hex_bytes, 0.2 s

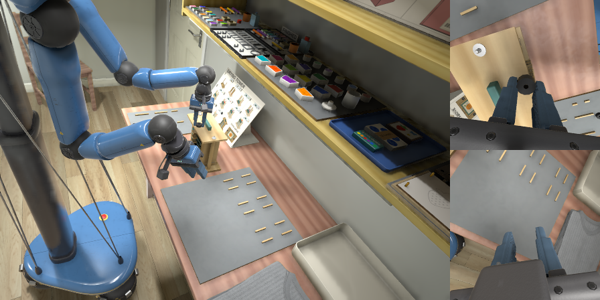R 22 645 636, 49 85 19, 84 -41 -37, 31. L 6 707 1003, 0 100 0, -100 0 6, 24. Base. Camera 954, 11 64 76, 99 -17 0

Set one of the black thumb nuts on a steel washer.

800800800800800800AB38A95D37D28007F67B4CFB800800800
